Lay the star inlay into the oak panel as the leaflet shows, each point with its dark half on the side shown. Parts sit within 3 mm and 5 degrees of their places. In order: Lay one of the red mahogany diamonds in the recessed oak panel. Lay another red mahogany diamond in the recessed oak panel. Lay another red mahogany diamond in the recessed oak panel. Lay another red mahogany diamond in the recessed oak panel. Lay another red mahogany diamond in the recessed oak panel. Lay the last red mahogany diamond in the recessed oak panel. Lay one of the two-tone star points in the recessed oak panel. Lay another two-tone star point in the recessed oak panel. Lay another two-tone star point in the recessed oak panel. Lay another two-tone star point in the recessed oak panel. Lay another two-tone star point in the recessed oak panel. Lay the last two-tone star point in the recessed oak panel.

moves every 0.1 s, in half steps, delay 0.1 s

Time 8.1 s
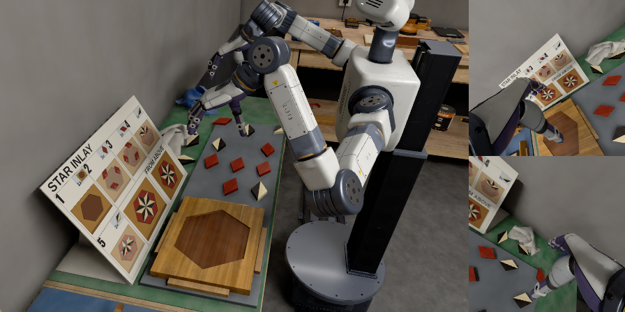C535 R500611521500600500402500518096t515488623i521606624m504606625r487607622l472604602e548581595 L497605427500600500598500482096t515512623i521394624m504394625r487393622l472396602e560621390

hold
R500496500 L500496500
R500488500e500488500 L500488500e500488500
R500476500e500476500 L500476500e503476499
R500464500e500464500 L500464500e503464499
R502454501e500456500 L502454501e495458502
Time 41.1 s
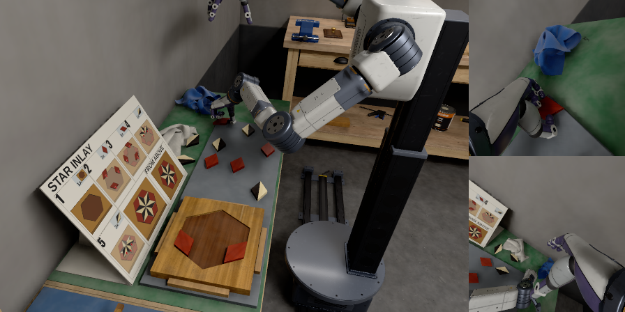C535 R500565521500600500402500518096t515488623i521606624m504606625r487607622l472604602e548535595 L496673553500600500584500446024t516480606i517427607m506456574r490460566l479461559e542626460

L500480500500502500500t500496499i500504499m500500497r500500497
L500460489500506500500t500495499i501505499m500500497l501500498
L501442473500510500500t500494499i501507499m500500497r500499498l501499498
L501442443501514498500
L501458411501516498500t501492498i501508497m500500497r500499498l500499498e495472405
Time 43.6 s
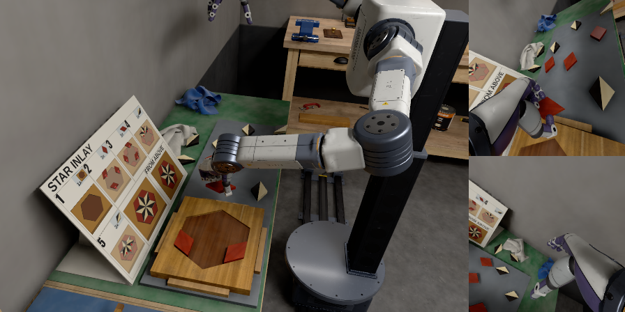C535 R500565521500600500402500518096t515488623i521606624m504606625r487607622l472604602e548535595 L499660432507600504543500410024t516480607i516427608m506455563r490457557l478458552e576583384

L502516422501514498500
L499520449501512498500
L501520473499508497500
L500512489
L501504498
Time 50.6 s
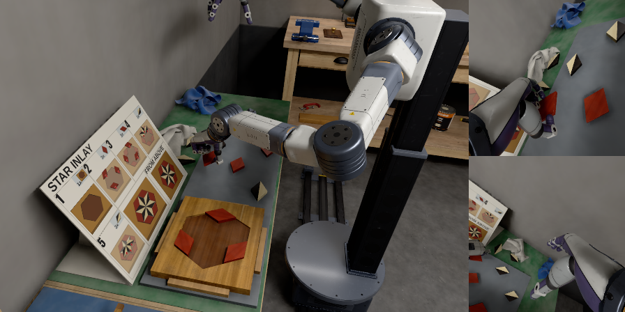C535 R500565521500600500402500518096t515488623i521606624m504606625r487607622l472604602e548535595 L488660469502600502566500424023t516480607i516427608m506456567r490459560l478460554e560597396

L490500382t501490497i502510496m500499497r500499498l500499498
L490500382501504498500
L492500383501504496500
L492500383501504496500t500489497i501511496m500500499r500499498l500500499
L492500383503504497500
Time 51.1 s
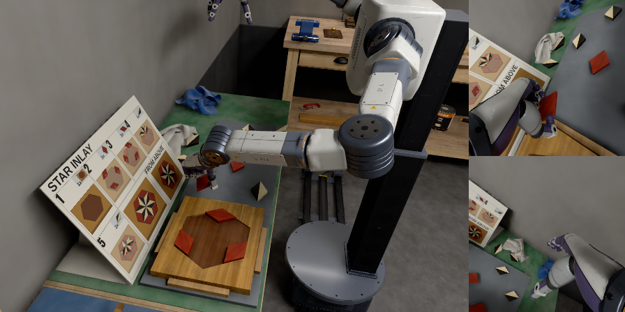C535 R500565521500600500402500518096t515488623i521606624m504606625r487607622l472604602e548535595 L486659439505600503563500422024t517480607i517427608m506455564r490458558l478458552e569589388

L492502383501506496500
L491506393501506496500e497500501
L494512409e488506504
L495516435501504498500e489510507
L497518459e487514508
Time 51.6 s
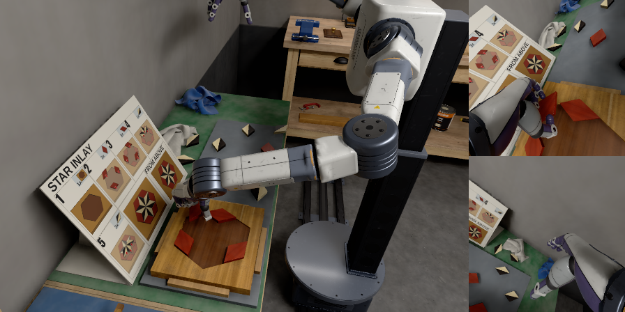C535 R500565521500600500402500518096t515488623i521606624m504606625r487607622l472604602e548535595 L485661413507600505560500420024t516480607i517427608m506455563r490458557l478458551e570588387

L498514480501502498500
hold
hold
hold
L499516502
L499528502500502500500
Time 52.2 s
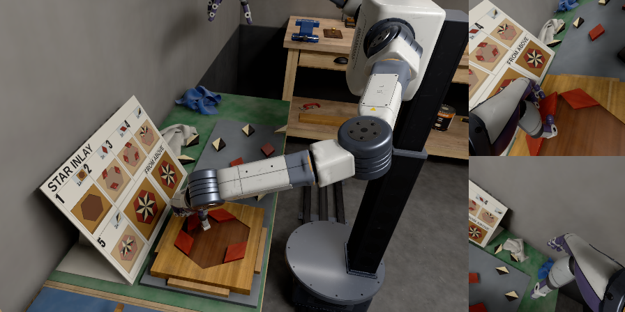C535 R500565521500600500402500518096t515488623i521606624m504606625r487607622l472604602e548535595 L484663409508600506559500419024t516480607i517427608m506455563r490458557l478458551e569590388

L496528505501516498500
L491516507500530500500
L488506511500540500500
L488502511500538500500
L490500509500526500500
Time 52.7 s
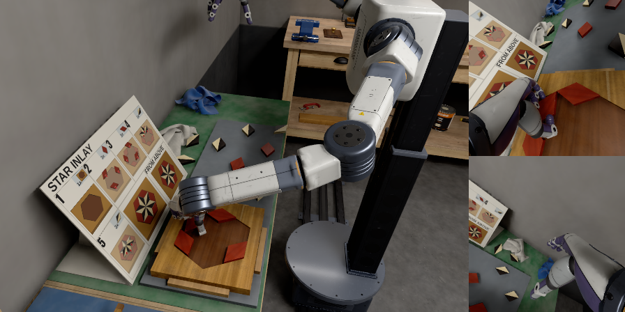C535 R500565521500600500402500518096t515488623i521606624m504606625r487607622l472604602e548535595 L483668410509599504544500410024t516480607i517427608m506455563r490458556l478458551e562595394

L494500506
L497500503
hold
hold
hold
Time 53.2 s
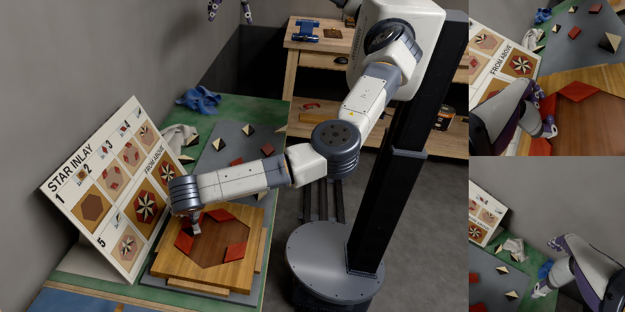C535 R500565521500600500402500518096t515488623i521606624m504606625r487607622l472604602e548535595 L482668411509599503533500406024t517480607i517428608m506455563r490458556l478458551e558597397

Lt499492498i501508498
Lt500497499i501503499
Lt500501500i500499500
Lt498503500i499496500
Lt498504500i499494500
hold
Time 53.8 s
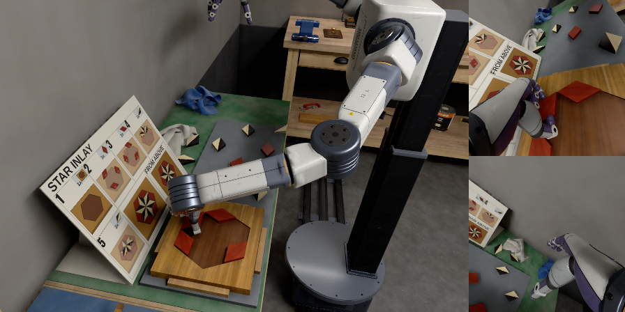C535 R500565521500600500402500518096t515488623i521606624m504606625r487607622l472604602e548535595 L482668412509599503533500406026t517482607i517427608m506455563r490458556l478458551e558597397

Lt501502500m500501502r500501502l500500501
Lt501500500m500501506
L501498498r500502506l501502505
L500486500500498500500m500500506r500501504l501501503
L502472505m500500505
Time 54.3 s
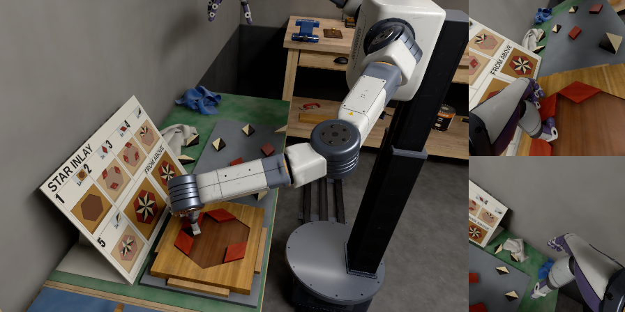C535 R500565521500600500402500518096t515488623i521606624m504606625r487607622l472604602e548535595 L482668412510599503533500406030t516485607i516422608m506457568r490459559l478459553e558597397

L510462525499492502500m500500504r500500502l501502503
L521458548499488504500r500500502l501502503
L535468576499486504500m500500501r500500502e549460458
L544482598499486502500m500500501r500500502l500500501e546462465
L549494608499486502500r500500502l500499501e532470475
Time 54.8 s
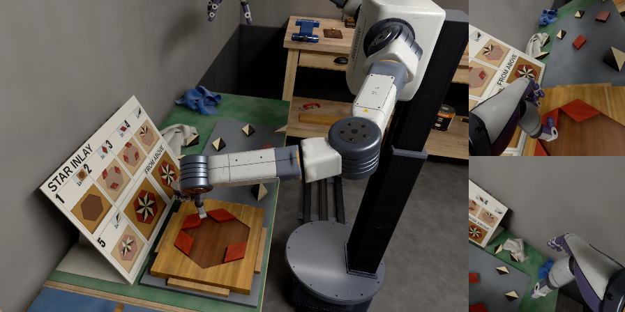C535 R500565521500600500402500518096t515488623i521606624m504606625r487607622l472604602e548535595 L485660420507600503540500408030t516485607i516422608m506457574r490460564l479462558e566591390

L546498610499486504500
L546500610501486504500
L547500608501486504500l500500501
L548500606499486504500
L545500607499486502500
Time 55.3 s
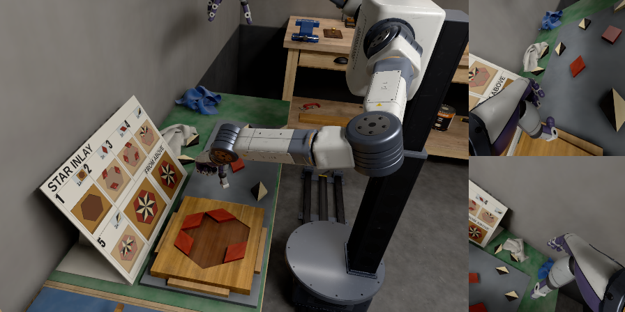C535 R500565521500600500402500518096t515488623i521606624m504606625r487607622l472604602e548535595 L498659450504600502552499415030t516485607i516422608m506457574r490460566l479461559e572586386

L545502609499486502500
L545506607499484502500
L541516595499484504500
L534524580499486504500
L522532552499488504500
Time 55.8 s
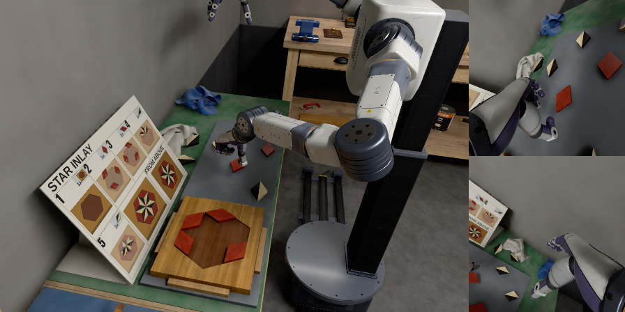C535 R500565521500600500402500518096t515488623i521606624m504606625r487607622l472604602e548535595 L509661476501600501562500422030t516485607i516422608m506457574r490460566l479461560e567595391

L512532527499490502500
L503522510499494502500
hold
hold
hold
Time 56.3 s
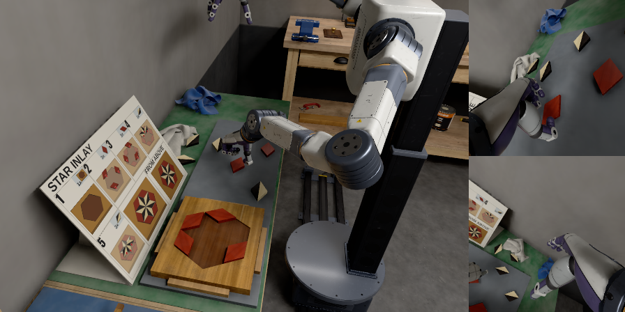C535 R500565521500600500402500518096t515488623i521606624m504606625r487607622l472604602e548535595 L511666481500600500567500425030t516485607i516422608m506457574r490460566l479461560e567600393

L499516497500498500500
L499532496500496500500
L499536497
L499526497
L500514500
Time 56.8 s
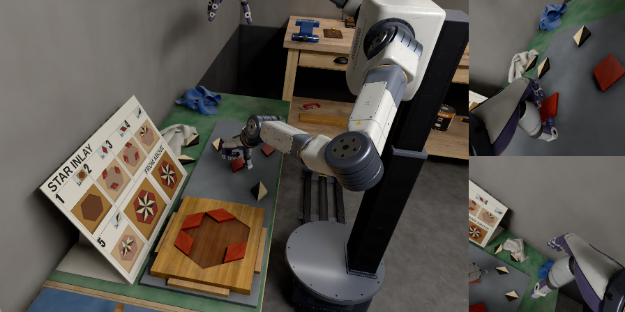C535 R500565521500600500402500518096t515488623i521606624m504606625r487607622l472604602e548535595 L511671481500600500568500427030t516485607i516422608m506457574r490460566l479461560e568602394

hold
hold
hold
Lt501496499i501505500
hold
Li500505500
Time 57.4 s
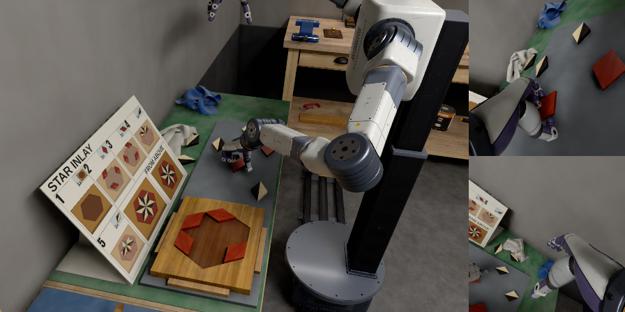C535 R500565521500600500402500518096t515488623i521606624m504606625r487607622l472604602e548535595 L511673481500600500568500427029t516484607i516423608m506457574r490460566l479461560e568603394

Lt500496500i500505500
Lt499499499i500502499
Lt500497499i501503498m500500498r500500498l500500498
L501494498m500500497r500500497
L501480498501498498500t500496499i500504499m500500497l501500497
L500460489501494498500t500495499i500505499m500500497r500500497
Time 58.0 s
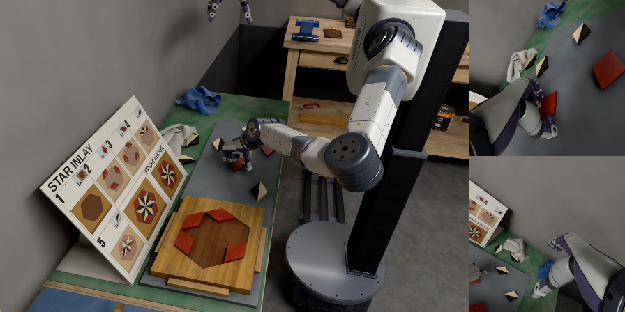C535 R500565521500600500402500518096t515488623i521606624m504606625r487607622l472604602e548535595 L511672481500600500568500427024t517480606i517427607m506457572r490460564l478461558e568603394

L497444471501492498500i501506499m500500497l501499498
L498442444501490498500t500494498i501507498m500500497r500499498l500499498
L499456413503488497500t500493498i501508498m500500497r500499498
L498474391503486497500t500492498i501509497m500500497r500499498l500500498
L499490383503486497500
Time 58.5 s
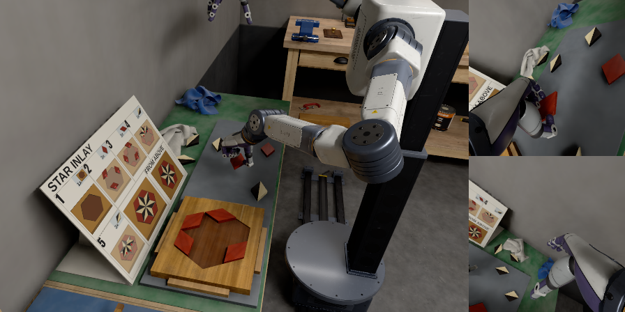C535 R500565521500600500402500518096t515488623i521606624m504606625r487607622l472604602e548535595 L511660467502600502574500433023t517480607i516427608m506456567r490459560l479460555e572591387

L499498381503488497500t501491498i502510497m500499498r499499498l500499498
L498500379503488499500
L499500381503488499500t501490497i502511496m500499498r500499498l500499498
L499500383503486497500
L497500380503486497500m500500498r500499498l500499498
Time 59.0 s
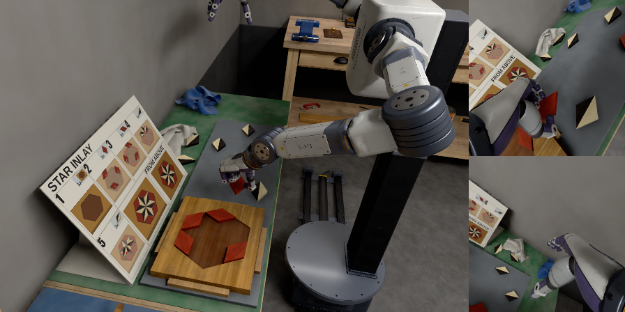C535 R500565521500600500402500518096t515488623i521606624m504606625r487607622l472604602e548535595 L511659437503600504581500441024t517480607i517428608m506455564r490458558l478459552e584570380

L497502380503488499500
L497504387503488499500
L499506400503488499500
L501512420503488499500
L500518445501490498500
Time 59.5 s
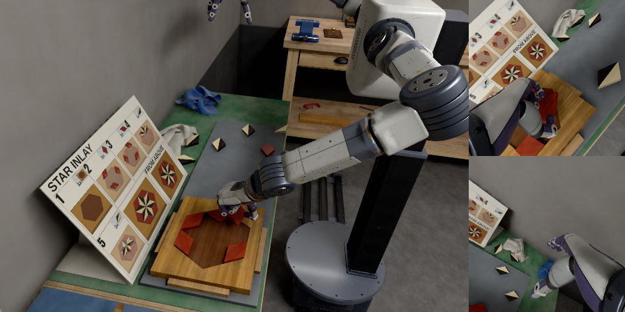C535 R500565521500600500402500518096t515488623i521606624m504606625r487607622l472604602e548535595 L510660410504600507587500451024t517480607i517428608m506455563r490457556l478458551e589560379

L500518470501494498500
L500510489
hold
hold
hold
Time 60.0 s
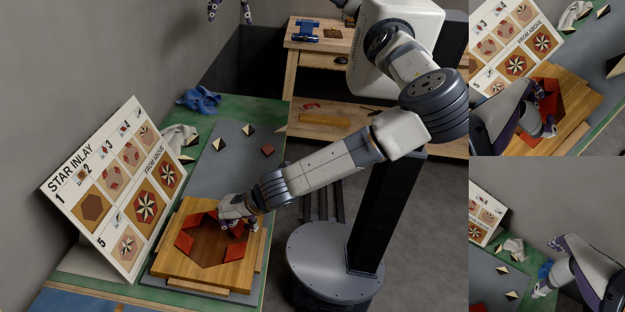C535 R500565521500600500402500518096t515488623i521606624m504606625r487607622l472604602e548535595 L510663404504600508589500454024t517480607i517428608m506455563r490457556l478458551e589562379

L500516500504498499500
L500528500507496498500
L504528501505484498500
L509516503503470499500
L511506504500468500500
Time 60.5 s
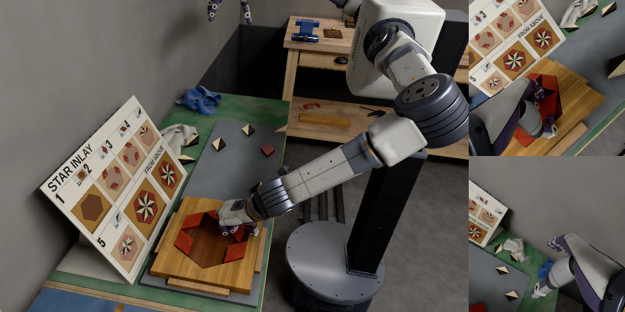C535 R500565521500600500402500518096t515488623i521606624m504606625r487607622l472604602e548535595 L511668404505599512592500461024t517480607i517428608m506455563r490457556l478458551e588564379

L511500504500472500500
L510500501500476500500
L508500503500482500500
L507502505
L505500504
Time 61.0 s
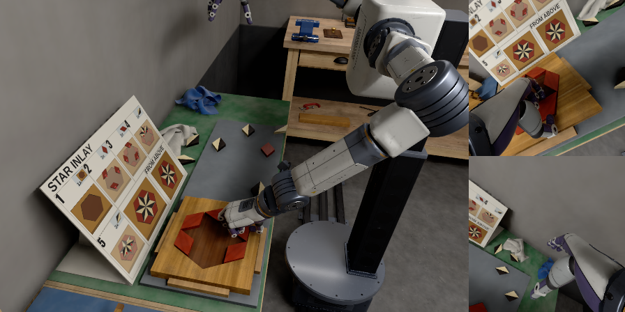C535 R500565521500600500402500518096t515488623i521606624m504606625r487607622l472604602e548535595 L513668405502599513598500481024t517480607i517428608m506455563r490457556l478458551e587559380

hold
L504500501
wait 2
Lt500494498i501506498
Lt500499500i500501500
Lt500502500i500498500
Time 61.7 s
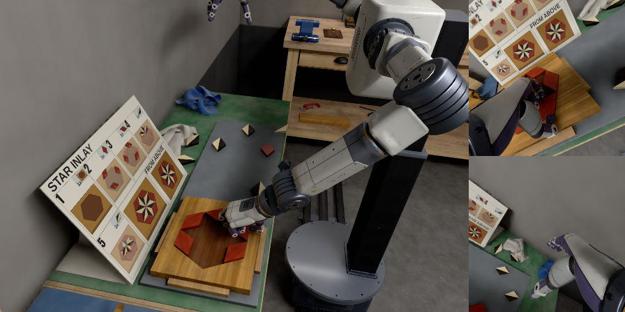C535 R500565521500600500402500518096t515488623i521606624m504606625r487607622l472604602e548535595 L513668405502599513598500482024t517480607i517427608m506455563r490457556l478458551e587558380

Lt498504500i499496500
Lt499505501i499496500
Lt500503500i500497500
Li500498500m500501505r500500503l500501501
Lm500500506r500500504l501502505
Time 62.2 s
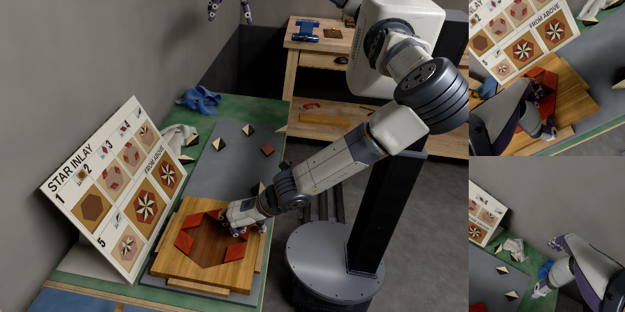C535 R500565521500600500402500518096t515488623i521606624m504606625r487607622l472604602e548535595 L514668406502599513598500481030t516484607i516423608m506455563r490457556l478458551e587558380

Lm500500506r500501503l500502504
Lt499500500m500500506r500502506l501501506
Lm500501505l500501504
Lr500500503l501501504
Lm500500502r500500502l500500502e505504498
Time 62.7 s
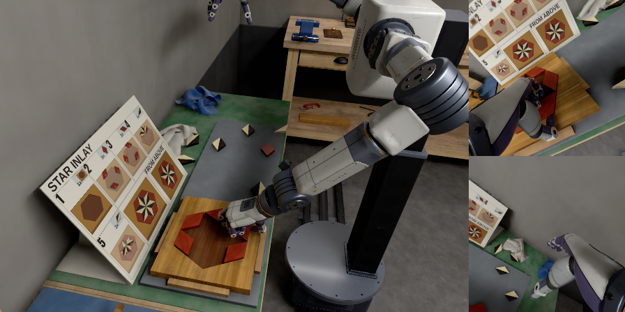C535 R500565521500600500402500518096t515488623i521606624m504606625r487607622l472604602e548535595 L514668406502599513598500481030t516484607i516422608m506457573r490459564l478461558e587558380

Le510508497
Le510508497
Lr500501501e517514495
Re498500499 L500496500e521514495
Re498502499 L500484500e527508495
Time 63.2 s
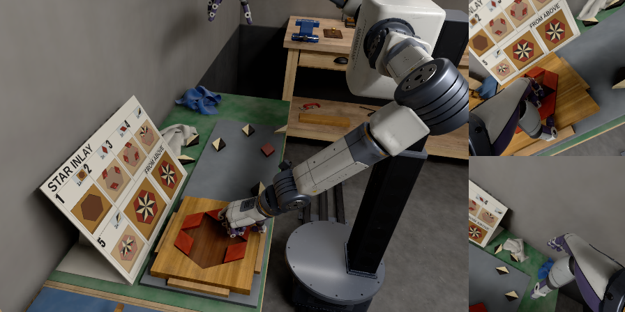C535 R500565521500600500402500518096t515488623i521606624m504606625r487607622l472604602e548535595 L514668406502599513598500481030t516484607i516422608m506456574r490460566l478461560e587558380

Re498502499 L500470506e522492497
L504464525498504499500
L508464549496510501500
L510472569496512501500
L508484579497510501500
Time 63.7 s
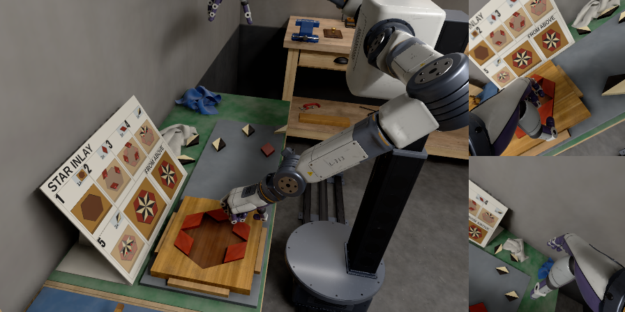C535 R500565521500600500402500518096t515488623i521606624m504606625r487607622l472604602e547535595 L515660414503599511597500476030t516484607i516422608m506456574r490460566l478461560e592556379

L508492587497508501500
L510498599497510501500
L510498610497512501500
L513500619497514501500
L518500623496514501500
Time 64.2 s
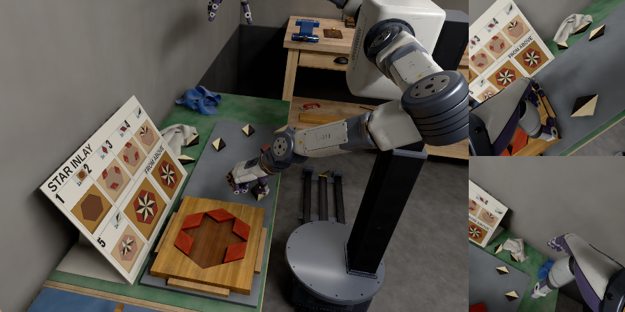C535 R500565521500600500402500518096t515488623i521606624m504606625r487607622l472604602e547535595 L518659439503600508594500467030t516484607i516422608m506456574r490460566l478461560e588565379

L522500620496512501500
L527500617497512501500
L531500617497514501500
L535500618497514501500
L536500614497514501500
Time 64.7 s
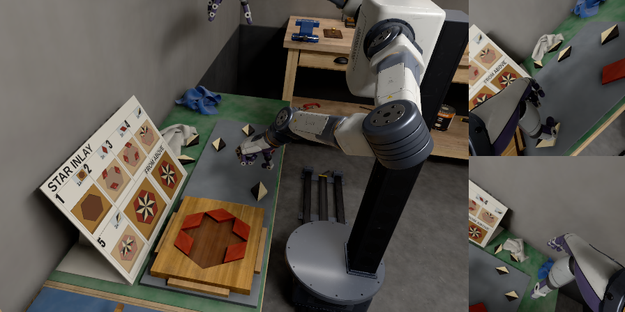C535 R500565521500600500402500518096t515488623i521606624m504606625r487607622l472604602e548535595 L524659469502600504590500456030t516484607i516422608m506456574r490460566l478461560e575582384

L541502614497514501500
L543502615497514503500
L545504613497512503500
L541514601496512501500e443584578
L533524586496514501500
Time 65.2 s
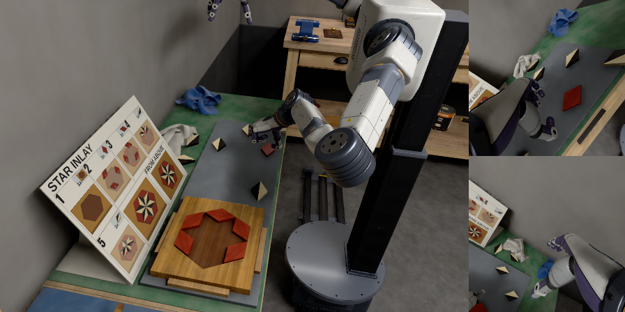C535 R500565521500600500402500518096t515488623i521606624m504606625r487607622l472604602e548535595 L534660495501600502585500447030t516484607i516422608m506456574r490460566l478461560e563601395

L520532558497512501500
L512536532499510502500
L504524512
L503510503
hold
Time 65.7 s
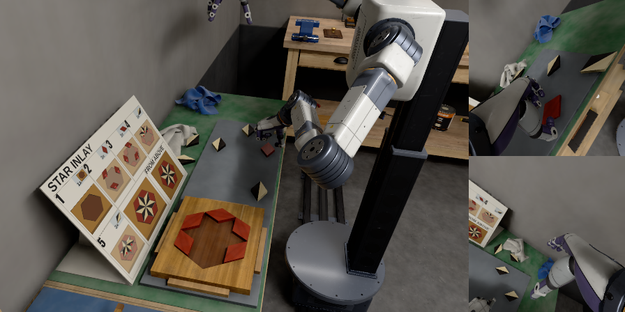C535 R500565521500600500402500518096t515488623i521606624m504606625r487607622l472604602e547535595 L538666505500600500581500441030t516484607i516422608m506456574r490460566l478461560e557612407

hold
hold
L499516497498500499500
L499530497498502499500
L499534497
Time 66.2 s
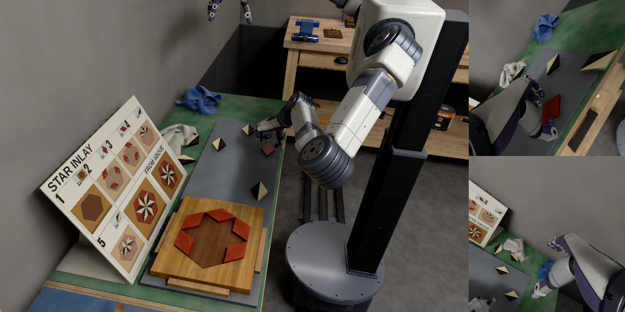C535 R500565521500600500402500518096t515488623i521606624m504606625r487607622l472604602e547535595 L538668505500600499581499441030t516484607i516422608m506456574r490460566l478461560e558613407

L500524500
L500514500
hold
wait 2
Lt500496499i500504499
hold
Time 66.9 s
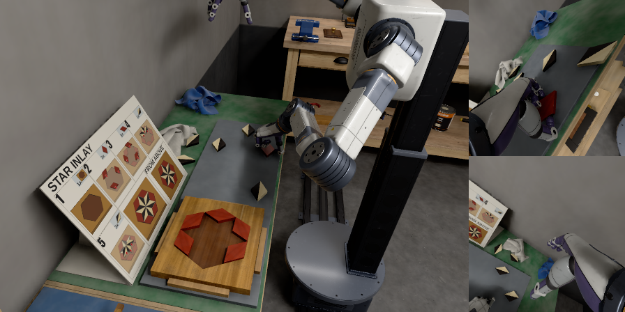C535 R500565521500600500402500518096t515488623i521606624m504606625r487607622l472604602e547535595 L538673505500600499580499440030t516484607i516422608m506456574r490460566l478461560e559614407

Lt501495500i501505500
Lt501496500i501505500
Lt501498500i501505500
Lt500499499i500502499r500500499
Lt500497499i500503499m500500498r500500498l501500498
Lt500496499i500504499m500500497r500500497
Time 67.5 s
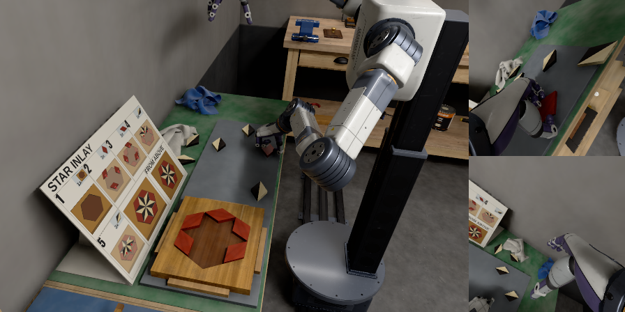C535 R500565521500600500402500518096t515488623i521606624m504606625r487607622l472604602e547535595 L538673505500600499580499440024t517481606i517427607m506456574r490460566l478461559e559614407

L500494500500498500500t500495499m500500497r500500497l501500497
L500480500500496500500t500494499i501506499m500500497r500500497
L496462492502490501500i501507498m500500497l500500498
L491444478502482501500t500493498m500500497r500499498l500500498e495474483
L481444451501476498500t500492498i501508497m500500497r500499498
